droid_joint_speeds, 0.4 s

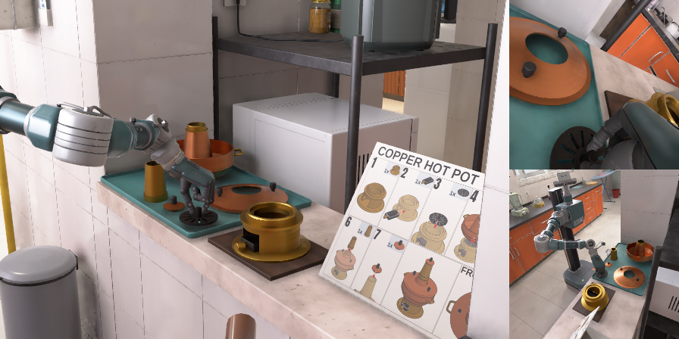R joints 80 64 -97 112 41 -70 85, 547 -271 47, 1 0 -100, 91 -41 1, 3, tips 15 33 124, 16 58 126, 6 44 69, -9 40 61, -21 40 55. Torso joints 528. Base. Camera -86 -1619 629, 48 82 -31, 86 -50 0

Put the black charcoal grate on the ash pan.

[0.24, 0.16, 0.21, -0.13, 0.39, -0.07, -0.50, 1.00, 0.000, 0.000, 0.000, 0.000, 0.000, 0.000, 0.000, 0.000, -0.007, -0.002, 0.000, -0.008, -0.002, 0.000, -0.005, 0.000, 0.000, 0.000, 0.000]
